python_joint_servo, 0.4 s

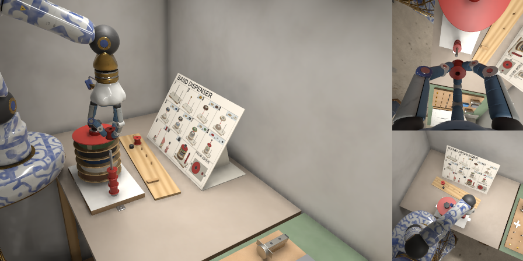R joints 118 19 89 117 -22 66 -5, 320 -232 241, -2 0 -100, 97 -26 -2, 18, tips 0 -17 146, 16 9 146, -14 8 146. Torso joints 583. Base. Camera 64 -1044 676, 49 74 -46, 84 -54 4
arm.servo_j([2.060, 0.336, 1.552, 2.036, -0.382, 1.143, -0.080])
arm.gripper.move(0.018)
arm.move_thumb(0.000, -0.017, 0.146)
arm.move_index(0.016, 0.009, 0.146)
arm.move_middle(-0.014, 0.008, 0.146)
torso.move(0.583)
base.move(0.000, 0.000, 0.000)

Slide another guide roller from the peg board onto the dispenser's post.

arm.servo_j([1.949, 0.365, 1.434, 2.101, -0.431, 1.065, -0.034])
arm.gripper.move(0.003)
arm.move_thumb(0.000, -0.009, 0.142)
arm.move_index(0.005, 0.003, 0.140)
arm.move_middle(-0.004, 0.001, 0.140)
